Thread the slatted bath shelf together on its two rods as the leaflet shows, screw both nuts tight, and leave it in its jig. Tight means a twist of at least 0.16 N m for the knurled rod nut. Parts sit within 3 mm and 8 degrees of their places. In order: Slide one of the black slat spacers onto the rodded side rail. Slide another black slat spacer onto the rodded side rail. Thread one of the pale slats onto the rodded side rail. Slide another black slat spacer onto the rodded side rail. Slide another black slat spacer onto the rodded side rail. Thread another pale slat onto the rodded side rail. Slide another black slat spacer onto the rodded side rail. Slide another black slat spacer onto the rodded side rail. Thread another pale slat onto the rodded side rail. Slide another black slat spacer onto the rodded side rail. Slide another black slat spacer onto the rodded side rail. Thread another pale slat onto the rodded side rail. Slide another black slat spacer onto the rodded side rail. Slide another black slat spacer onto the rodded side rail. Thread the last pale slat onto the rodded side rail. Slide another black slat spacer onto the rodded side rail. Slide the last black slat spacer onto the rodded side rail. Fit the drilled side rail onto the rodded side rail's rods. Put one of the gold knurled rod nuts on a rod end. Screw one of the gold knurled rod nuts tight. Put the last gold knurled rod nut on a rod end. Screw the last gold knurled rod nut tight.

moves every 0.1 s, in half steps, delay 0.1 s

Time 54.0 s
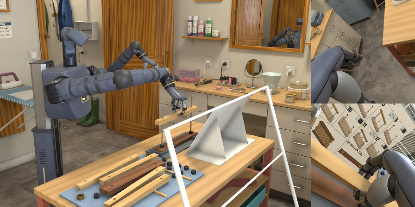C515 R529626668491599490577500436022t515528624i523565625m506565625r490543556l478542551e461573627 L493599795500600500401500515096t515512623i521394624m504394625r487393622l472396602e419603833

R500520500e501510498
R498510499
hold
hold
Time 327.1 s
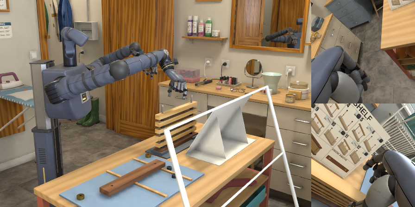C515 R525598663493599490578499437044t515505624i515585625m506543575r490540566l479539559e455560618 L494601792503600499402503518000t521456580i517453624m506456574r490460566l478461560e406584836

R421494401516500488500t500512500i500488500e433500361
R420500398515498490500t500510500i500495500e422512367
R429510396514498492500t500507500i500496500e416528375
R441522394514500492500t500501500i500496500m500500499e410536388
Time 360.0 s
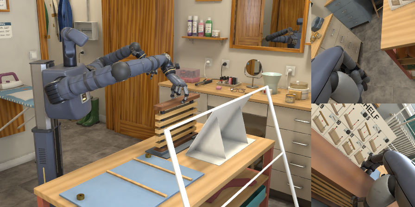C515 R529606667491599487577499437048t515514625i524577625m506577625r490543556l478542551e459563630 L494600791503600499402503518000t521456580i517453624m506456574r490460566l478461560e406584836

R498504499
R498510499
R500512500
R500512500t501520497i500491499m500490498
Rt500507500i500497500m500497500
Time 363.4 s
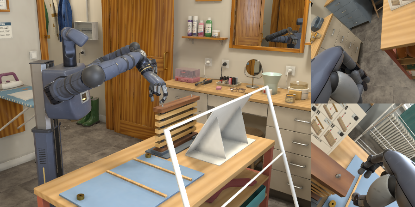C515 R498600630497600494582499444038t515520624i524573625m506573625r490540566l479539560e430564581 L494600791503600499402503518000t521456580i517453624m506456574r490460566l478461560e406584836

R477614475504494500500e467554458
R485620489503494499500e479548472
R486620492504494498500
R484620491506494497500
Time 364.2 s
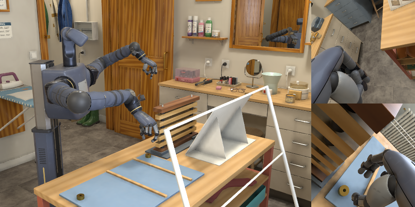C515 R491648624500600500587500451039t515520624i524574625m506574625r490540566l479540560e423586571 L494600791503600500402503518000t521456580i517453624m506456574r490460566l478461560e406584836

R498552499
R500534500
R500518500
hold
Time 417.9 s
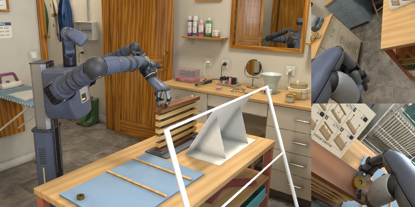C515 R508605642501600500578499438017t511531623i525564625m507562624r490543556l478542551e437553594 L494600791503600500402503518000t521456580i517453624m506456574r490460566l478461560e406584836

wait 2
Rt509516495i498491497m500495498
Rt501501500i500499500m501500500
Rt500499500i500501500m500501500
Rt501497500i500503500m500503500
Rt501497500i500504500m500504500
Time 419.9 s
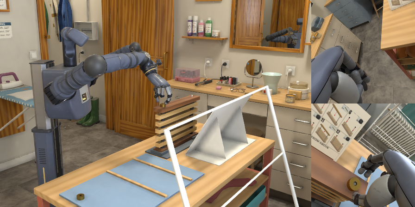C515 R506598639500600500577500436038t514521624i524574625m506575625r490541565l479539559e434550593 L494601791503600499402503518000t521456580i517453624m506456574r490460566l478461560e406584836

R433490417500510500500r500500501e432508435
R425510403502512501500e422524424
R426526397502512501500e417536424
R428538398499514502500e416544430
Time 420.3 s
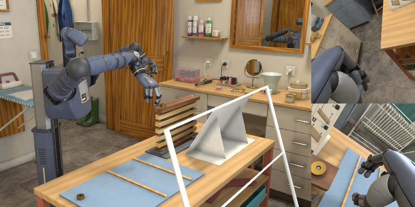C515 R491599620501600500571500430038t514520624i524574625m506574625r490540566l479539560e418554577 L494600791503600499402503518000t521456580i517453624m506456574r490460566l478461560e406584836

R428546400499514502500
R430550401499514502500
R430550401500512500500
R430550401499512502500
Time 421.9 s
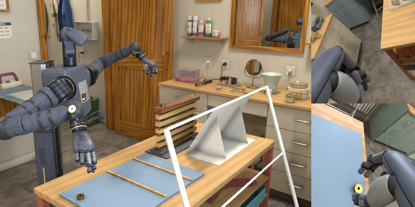C515 R433643537500600501541501409038t514520624i524574625m506574625r490540566l479539560e345613572 L493600791503600499402503518000t521456580i517453624m506456574r490460566l478461560e406584836

R470572457e474520522
R484566479
R495550493
R500532500
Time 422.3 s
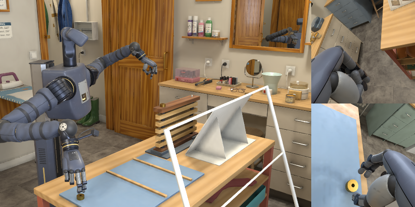C515 R428656530500600500538501408038t514520624i524574625m506574625r490540566l479539560e341616576 L494600791503600499402503518000t521456580i517453624m506456574r490460566l478461560e406584836

hold
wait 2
R500500500
hold
R501512498
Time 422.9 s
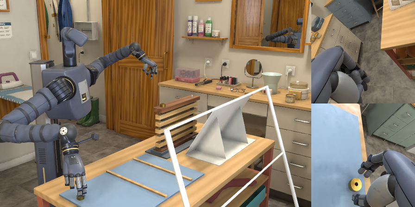C515 R428658531500600500538500408038t514520624i524574625m506574625r490540566l479539560e341616576 L494600791503600500402503518000t521456580i517453624m506456574r490460566l478461560e406584836

R502522497
R501524498
R500520500t501503500i500497500m500497500
Rt501505500i500496500m500495500
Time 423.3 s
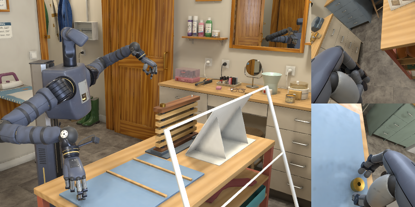C515 R429662530500600500538500408038t514520624i524574625m506574625r490540566l479539560e341616576 L494600791503600500402503518000t521456580i517453624m506456574r490460566l478461560e406584836

R498504499i500496500
Rt500504500i500496500m500495500
Rt500504500i500496500m500495500
R500500500t500504500i500496500m500495500
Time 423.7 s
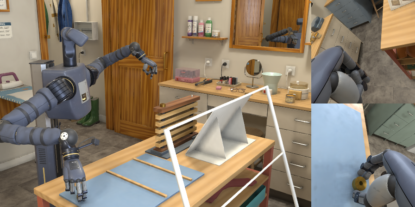C515 R428663530500600500538500408028t515525624i524569625m506568625r490540566l479539560e341616576 L494600791503600499402503518000t521456580i517453624m506456574r490460566l478461560e406584836

Rt500504500i500496500m500495500
Rt499500500i500496500m500495500
Rt500503499i500499500m500499499
Rt501511497i499497499m500496498r500500498l500501498
Rt502520494i499494498m500494497r500500497l500500497
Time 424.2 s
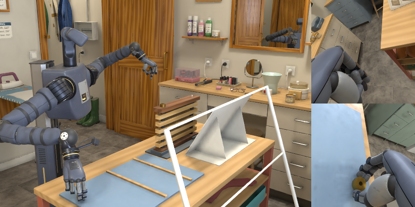C515 R428663530500600500538500408023t515527624i524565625m506564625r490540566l479539559e341616576 L494600791503600500402503518000t521456580i517453624m506456574r490460566l478461560e406584836

Rt502521493i499492497m500491496
R500498500t501520494i499490497r500500497l501500497
R500486500t501518494m499490496r500500497e501508503
R500468500l501501497
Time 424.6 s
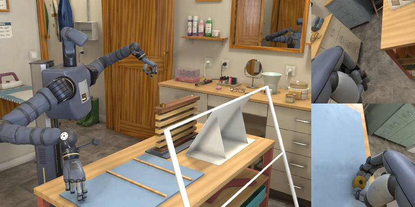C515 R428662530500600500538500408020t515529624i524565625m507564625r490540562l479539556e341616576 L494600791503600500402503518000t521456580i517453624m506456574r490460566l478461560e406584836

R505446503t501516496i499492498m499492497r500500497
R510428506500498500500t501512497i499493498m500494498l500500498
R519426511500488500500t501513497r500501497l500500498
R527436513500474500500t501516496i498491498m500493498e513492489
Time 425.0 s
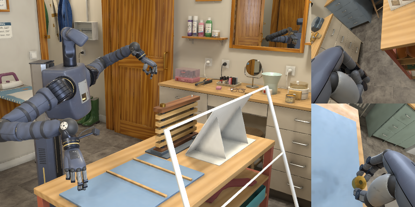C515 R431649531500600500541500409020t515529624i524565625m506564625r491540559l479540553e343614574 L494600791503600500402503518000t521456580i517453624m506456574r490460566l478461560e406584836

R534450517500458500500t502518494i498491497m500492497r499501498l500501498e512496491
R537460519500448500500t502519494i498490497m500491497r499501498e512494491
R542464522500444500500e516490488
R549460524500444500500r500501499l500501499
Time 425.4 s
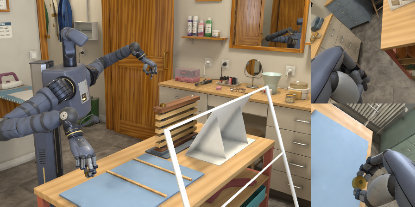C515 R438640536500600500570500429020t515530624i524566625m506564625r490542557l479541551e346612572 L494600791503600499402503518000t521456580i517453624m506456574r490460566l478461560e406584836

R550460525500444500500
R549460526500444500500
R549458526501442498500
R549458526501442498500e543476479
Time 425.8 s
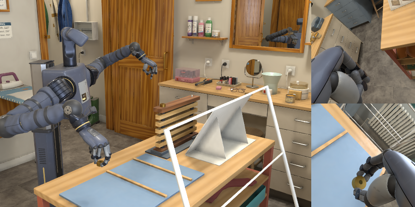C515 R449631541499600500593501464020t515530624i524566625m506564625r490542556l478541551e353606567 L494600791503600500402503518000t521456580i517453624m506456574r490460566l478461560e406584836

R550458525500444500500e548470477
R552460526500444500500e550462478
R551460527500444500500
R549458526500444500500
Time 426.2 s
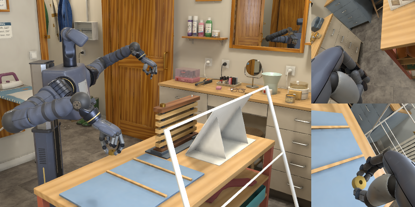C515 R461621547499600500600501510020t515530624i524566625m506564625r490542556l478541551e364598562 L494600791503600500402503518000t521456580i517453624m506456574r490460566l478461560e406584836

R549458526500444500500
R549460526501444498500
R549460526501442498500
R549460526500442500500
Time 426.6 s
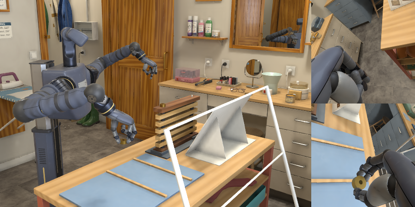C515 R470614552500600500589500545020t515530624i524566625m506564625r490542556l478541551e378586560 L494600791503600500402503518000t521456580i517453624m506456574r490460566l478461560e406584836

R551458527498444499500
R551458527498444499500e591440514
R550460525500446500500e595442523
R547462523500448500500e601452529
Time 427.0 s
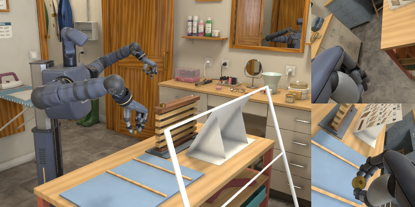C515 R481605558500600500564500577020t515530624i524566625m506564625r490542556l478541551e397573563 L494600791503600500402503518000t521456580i517453624m506456574r490460566l478461560e406584836

R541468521500454500500e592466533
R533474519500462500500e581476531
R524480514500472500500e562484529
R516486509500480500500e544488523
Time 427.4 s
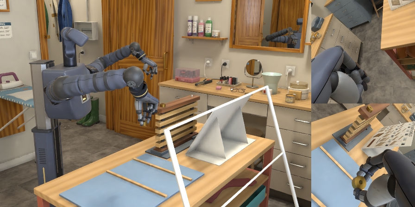C515 R489599562500600500539500592020t515530624i524566625m506564625r490542556l478541551e414568570 L494600791503600500402503518000t521456580i517453624m506456574r490460566l478461560e406584836

R507492504
hold
R500500500500500500500
hold
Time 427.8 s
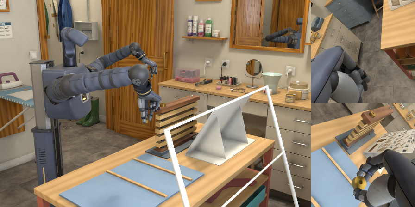C515 R490598562500600500535500594020t515530624i524566625m506564625r490542556l478541551e417567571 L494600791503600500402503518000t521456580i517453624m506456574r490460566l478461560e406584836

hold
B500500505
B500500514
B500500526
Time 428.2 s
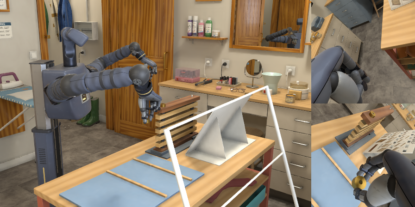C515 R492598564500600500533500594020t515530624i524566625m506564625r490542556l478541551e419567572 L492600793503600500401503516000t521456580i517453624m506456574r490460566l478461560e404584836

R501498503 L498500503 B500500537
B500500547
R502498504 B500500556
L499500502 B500500564
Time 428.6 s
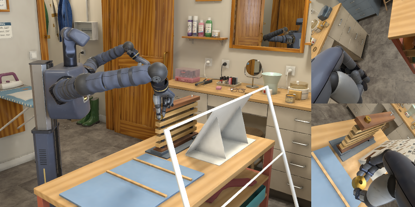C515 R509598581500600500521500598020t515530624i524566625m506564625r490542556l478541551e436567579 L479600808503600500400503503000t521456580i517453624m506456574r490460566l478461560e385584839

L499500502 B500500570
R499498502498498499500t501518494m500491496r500501499 B500500575
B500500578
R499498502 L497500501500498500500 B500500581
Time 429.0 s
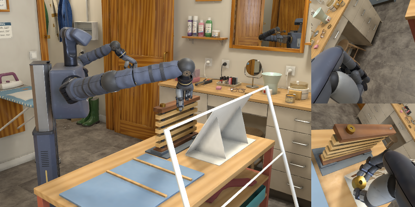C515 R532598614500600500498500600020t515530624i524565625m506563625r490543556l478541551e461567596 L453600829503600501402503481000t521456580i517453624m506456574r490460566l478461560e355584839

R499500502 L497500501 B500500581
B499500580
B499500576
B500500572
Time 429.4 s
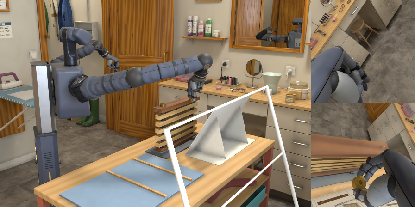C515 R548598654500600500475500597020t515530624i524565625m506563625r490543556l478541551e483567619 L421600844503600501409503458000t521456580i517453624m506456574r490460566l478461560e323584830

B500500566
R501500498 B500500558
B500500549
L501498498 B500500540
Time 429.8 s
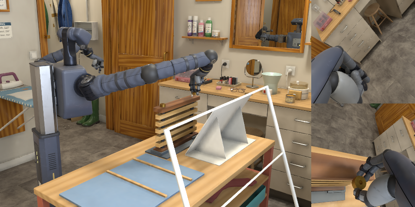C515 R554598685500600500458500591020t515530624i524565625m506563625r490543556l478541551e495567640 L395600850503600502418503443000t521456580i517453624m506456574r490460566l478461560e301584820

R500498496 B500500530
L503500499500502500500 B500500519
L503500499
R500500496502502501500 L504500498
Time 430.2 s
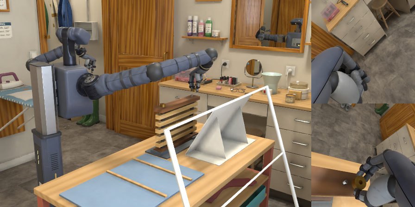C515 R554598696501600500452500588020t515530624i524565625m506563625r490543556l478541551e499567648 L386600851503600502421503438000t521456580i517453624m506456574r490460566l478461560e294584815

hold
R499500497500500500500
hold
hold
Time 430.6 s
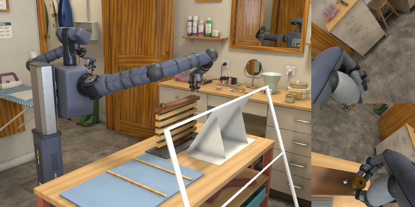C515 R554598695500600500453500588020t515530624i524565625m506563625r490543556l478541551e499567647 L386600851503600502421503439000t521456580i517453624m506456574r490460566l478461560e295584815

R485506494
R476512486
R479512485
R489508491
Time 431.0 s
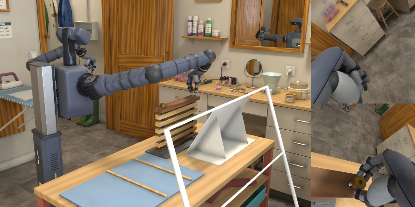C515 R551600693500600500453500588020t515530624i524565625m506563625r490543556l478541551e497568640 L386600851503600502421503439000t521456580i517453624m506456574r490460566l478461560e295584816

R496506500
R499506502
R500508500
R498508499
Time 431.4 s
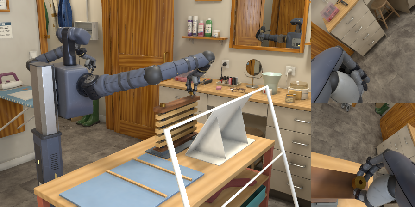C515 R550602693500600500453500588020t515530624i524565625m506563625r490543556l478541551e497569639 L387601851503600502421503439000t521456580i517453624m506456574r490460566l478461560e295584816

R498508499
R500508500
R502506501
R500504500
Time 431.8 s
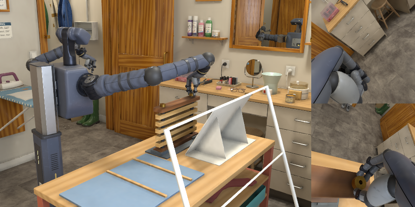C515 R550603693500600500453500588020t515529624i524565625m506563625r490543556l478541551e497570639 L387600851503600502421503439000t521456580i517453624m506456574r490460566l478461560e295584816

hold
hold
R500502500500520500500t501517495m500493497
R500500500500542500500
